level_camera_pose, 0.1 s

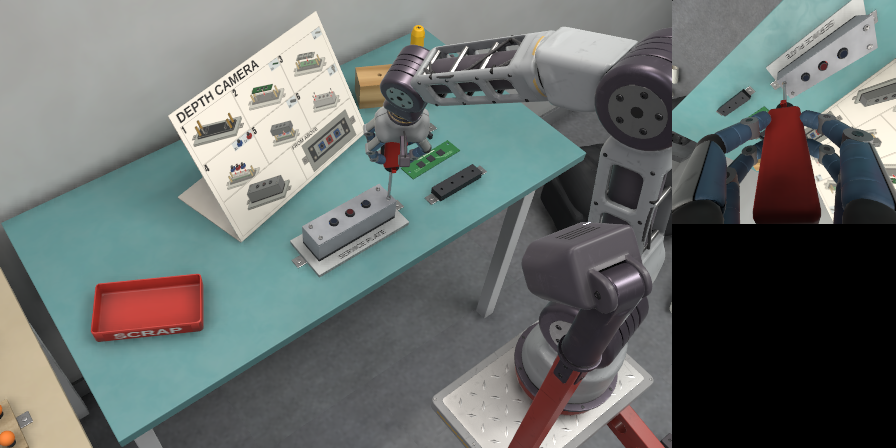R 113 929 906, -2 94 33, -100 -1 -3, 31, tips 19 -22 146, 18 26 146, -18 30 146, -18 -21 146. Camera 1150, 0 79 62, 100 0 0
R528732477498594533400499497031t500500500i500500500m500500500r500500500

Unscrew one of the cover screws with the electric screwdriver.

R528730477498594533400499497017t499530485i500457478m501456479r501541477
